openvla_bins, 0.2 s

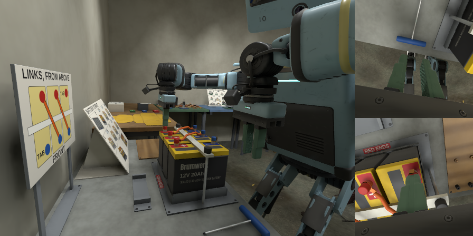R -51 22 699, -6 98 18, -29 -19 94, 0. L 181 79 402, -1 98 21, -29 -21 93, 22. Base. Camera 352, 5 -98 -19

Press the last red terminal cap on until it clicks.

130 116 125 128 128 128 0 128 128 128 128 128 128 51 128 128 128
